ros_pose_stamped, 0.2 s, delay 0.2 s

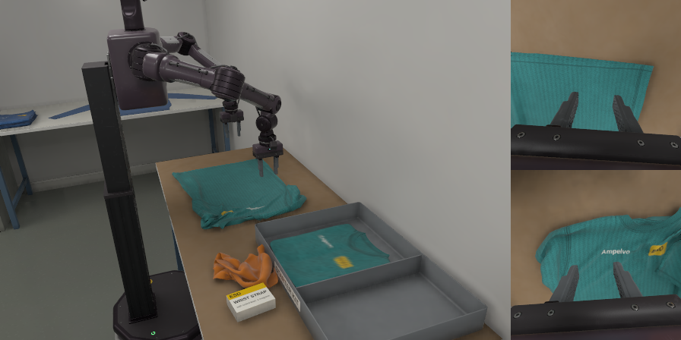R 476 -239 973, -1 0 -100, -100 -2 1, 50. L 462 275 973, 0 0 -100, 100 2 0, 50. Base. Camera 14 -1662 1645, 25 88 -40, 95 -30 -5
right_pose: {position: {x: 0.4762, y: -0.2393, z: 0.9734}, orientation: {x: 0.715, y: -0.699, z: -0.001, w: 0.002}}
right_gripper: {position: 0.0500}
left_pose: {position: {x: 0.4624, y: 0.2753, z: 0.9735}, orientation: {x: -0.699, y: -0.715, z: 0.003, w: 0.000}}
left_gripper: {position: 0.0499}
base: {forward: 0.0000, left: 0.0000, turn_left: 0.000}

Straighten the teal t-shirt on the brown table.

right_pose: {position: {x: 0.4775, y: -0.2385, z: 0.9716}, orientation: {x: 0.715, y: -0.699, z: -0.001, w: 0.001}}
left_pose: {position: {x: 0.4654, y: 0.2816, z: 0.9726}, orientation: {x: -0.698, y: -0.716, z: 0.001, w: 0.001}}
base: {forward: -0.0001, left: -0.0002, turn_left: 0.000}
